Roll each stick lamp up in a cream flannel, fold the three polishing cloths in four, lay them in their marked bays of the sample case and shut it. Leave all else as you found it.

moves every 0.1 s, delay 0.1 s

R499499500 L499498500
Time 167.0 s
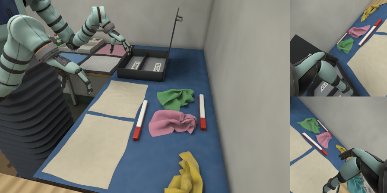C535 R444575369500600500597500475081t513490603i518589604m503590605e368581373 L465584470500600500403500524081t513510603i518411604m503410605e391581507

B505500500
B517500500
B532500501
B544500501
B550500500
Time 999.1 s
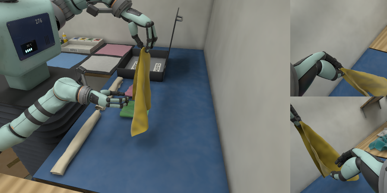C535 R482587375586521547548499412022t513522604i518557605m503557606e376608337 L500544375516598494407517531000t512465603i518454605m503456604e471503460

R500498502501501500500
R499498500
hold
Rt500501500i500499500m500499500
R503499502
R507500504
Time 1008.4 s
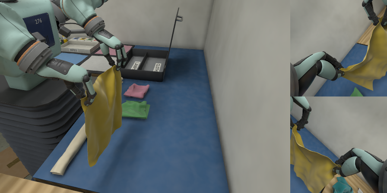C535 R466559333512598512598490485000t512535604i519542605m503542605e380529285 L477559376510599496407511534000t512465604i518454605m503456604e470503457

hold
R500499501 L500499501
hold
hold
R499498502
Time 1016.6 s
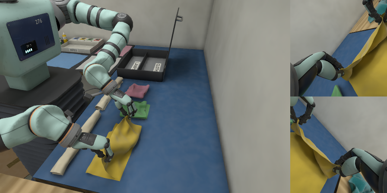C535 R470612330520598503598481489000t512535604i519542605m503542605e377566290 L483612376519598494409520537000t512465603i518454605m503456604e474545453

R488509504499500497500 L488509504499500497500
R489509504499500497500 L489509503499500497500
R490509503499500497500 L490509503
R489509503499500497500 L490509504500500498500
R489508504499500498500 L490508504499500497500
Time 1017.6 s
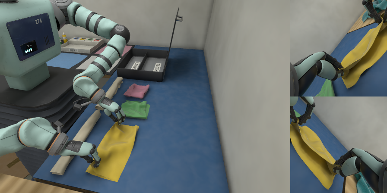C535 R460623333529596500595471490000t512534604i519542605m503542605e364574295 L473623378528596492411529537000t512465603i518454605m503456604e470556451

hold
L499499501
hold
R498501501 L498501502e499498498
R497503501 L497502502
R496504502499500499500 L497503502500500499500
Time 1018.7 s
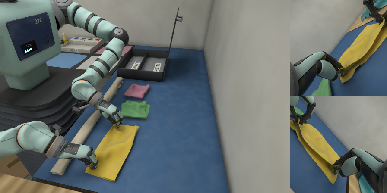C535 R457627333530595499595470490000t512534604i519542605m503542605e361576296 L471626379530595492412531536000t512465604i518455605m503456604e469559450

R497499501t501493501i499509500m500510501 L496499502t501507501i500494500m500493501
R497499501500500501500t501498501i500505500m500505501 L497499502501500501500t501505501i500496500m500496501
R497499501t501493500i500511498m500509500 L497499502t501511501i500491500m500492501
R497499502500500501500t500498500i500504499m500501500 L497499502500500501500t500504500i500497500m500498500
R496499502500500502500t500493500i500507500m500506500 L497499502500500502500t500507500i500493500m500493500
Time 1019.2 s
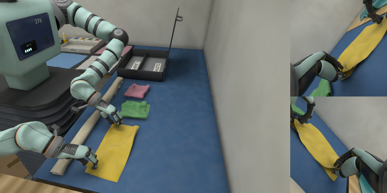C535 R456627333529596499595471490008t513529605i518550605m503550605e360576296 L469627380529596493412529537012t513473605i518448605m503448605e469559450

R496497502t500491500i500508501m500508500 L497498502500501502500t500506500i500494500m500494500
R497494502501500502500t500492500 L497494503501502502500
R497490502501500503500 L496490504501502502500
R496484502501500503500 L495486504502504503500e506486503
R496481502501499503500 L496482504502505503500e508481503
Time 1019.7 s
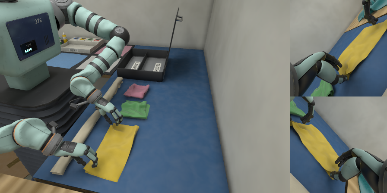C535 R454624334525597501596475490025t513520604i518559606m503558605e360574295 L467624381525597493412525540025t513479605i518442605m503442605e470558452

R497482502501499503500 L497482504502505503500
R498485502500500503500 L497485503502505502500
R498490502 L498491502
hold
hold
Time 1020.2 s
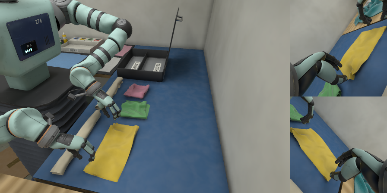C535 R453617335521598501597480490026t513520604i518559606m503559605e362568291 L466617382521598495414521547026t513480605i518442605m503442605e473550454

hold
hold
R503497503500497500500 L500498502500503500500
R507496505499494501500 L500498502501506500500t500501500i500499500m500499500
R510496507498493502500 L500499502502507501500
R512496507498492502500t500499500m500501500 L500498502502508501500
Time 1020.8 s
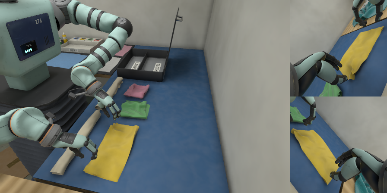C535 R455617336519598502598481496026t513520604i518559606m503559605e365567291 L466617382520598495417520552026t513480605i518441605m503441605e473549455

R513496508498490502500 L500497501502509500500
R513495508497489502500i500501500 L500497501502510500500t500501500i500499500m500499500
R514494509497489503500 L500498502502511500500
R515494510497489503500 L500498502502511500500t500501500e502488503
R515495510498488502500 L500498502502511500500
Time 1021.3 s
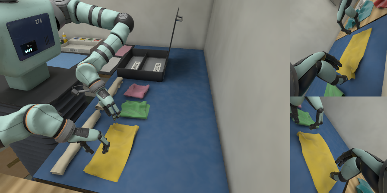C535 R463615340514599500598486516028t513519604i518560606m503560605e375564290 L466617382519598495428517568029t513481605i518440605m503440605e475545458

R515495510498487502500t500499500 L500498502503512501500t500501500i500499500m500499500
R515495511498487503500 L500497502503512501500
R514495511498487503500m500501500 L500497502502512500500t500501500
R514495512498487502500 L499498501502512500500
R513496512498488502500i500501500 L500498501502512500500t500501500
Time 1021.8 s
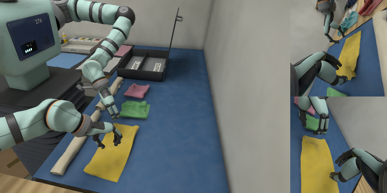C535 R471614345510600499591492540029t512519604i518560606m503560605e388560290 L466617383518598496446513583030t512482605i518439605m503439605e476538460

R511496513499488502500 L500498502502511500500e501488502
R510497513500488502500t500499500 L500498501502511501500t500501500i500499500m500499500
R509498513500488502500 L500499501501511501500
R508499515500488502500m500501500 L500499501501511500500t500501500
R508501517500487502500 L501500501501512500500
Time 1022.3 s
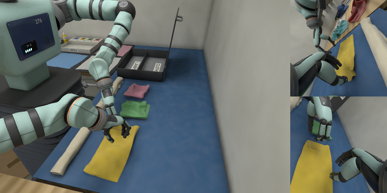C535 R477613352506600499580496560030t512518604i518561606m503561605e399558293 L467617383516599496465510593032t512483605i518438605m503438606e477533462

R508502518500487502500t500499500i500501500 L501501501502512500500t500501500i500499500m501499500
R509502519501487502500 L500502501502512500500
R509503519501486502500m500501500 L500502501501513500500t500501500
R508504519500486502500 L501502501501513501500m500499500
R508504520500486502500t500499500i500501500 L501503501501512501500t501501500i500499500
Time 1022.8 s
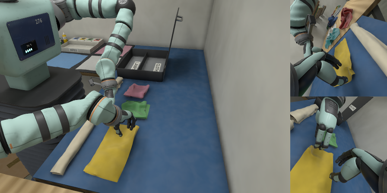C535 R482616362502600501561498579032t512517604i518562606m503562605e410560299 L467618383515599495488507599034t512484605i518437605m504437606e477530462

R508504520500486502500 L501503501501512500500
R507505520501487502500m500501500 L501503501501512500500t500501500
R507505519501488502500 L500503500501511500500t500501500
R507504517500489501500t501499500i500501500 L500503500501510500500t500501500m500499500
R506503515500490501500 L501502501501509500500t500501500
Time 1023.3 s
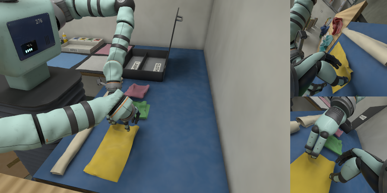C535 R487619372497600502540499592034t512517604i518563606m503563605e420563309 L468621382514599494511505599036t513485605i518436605m504437606e476527460

R505503514500490501500t500498500 L500502501501509500500t500501500i500499500
R504502513500492501500t500499500 L500501501501508500500
R503501510500494501500 L500500501501505500500
R501500505 L499499500500503500500
R500499502 L499499500500501500500
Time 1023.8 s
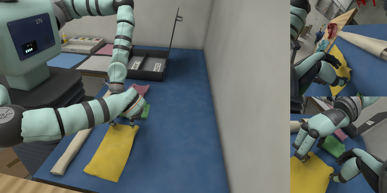C535 R489621378494600502525500597035t513515604i518563606m503563605e427565317 L469622382512599494524503597037t513485605i518436605m504436606e475525456

hold
hold
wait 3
R498498500
hold
hold
